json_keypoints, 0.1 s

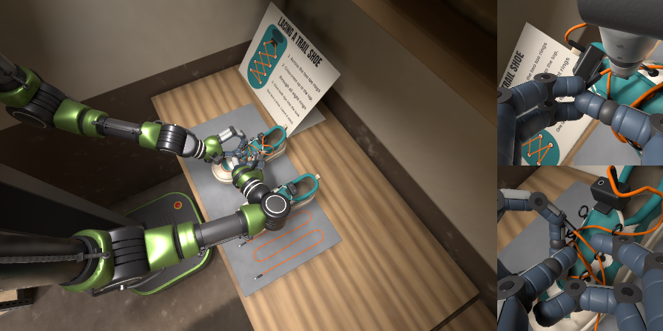R 512 -72 138, 41 75 -51, 75 -60 -28, 0, tips 0 -11 146, 12 18 147, -12 -21 97. L 534 -19 140, 99 -13 -7, -12 -43 -90, 0, tips 0 4 129, 12 -5 132, -12 -3 131. Base. Camera 356 -367 800, 19 36 -91, 88 -47 0
{"right": {"points": [463.0, -162.3, 199.4, 504.7, -65.8, 140.6, 519.7, -77.8, 134.9], "thumb": [0.0, -10.9, 145.6], "index": [11.5, 17.6, 146.7], "middle": [-11.5, -21.5, 97.4]}, "left": {"points": [414.9, -3.7, 148.6, 532.4, -23.5, 131.5, 534.8, -15.0, 149.4], "thumb": [0.0, 4.3, 129.3], "index": [11.5, -4.9, 131.9], "middle": [-11.5, -3.0, 130.8]}, "base": [0.0, 0.0, 0.000]}

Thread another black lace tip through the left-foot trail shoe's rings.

{"right": {"points": [465.8, -156.7, 200.4, 506.5, -59.8, 141.5, 521.4, -71.8, 135.6], "thumb": [0.0, -11.3, 145.6], "index": [11.5, 18.0, 146.8], "middle": [-11.5, -22.0, 97.1]}, "left": {"points": [414.8, -3.7, 148.7, 532.3, -23.5, 131.6, 534.6, -15.0, 149.5], "thumb": [0.0, 0.5, 127.1], "index": [11.5, -0.1, 129.0], "middle": [-11.5, -1.0, 129.8]}, "base": [-0.1, 0.0, 0.000]}
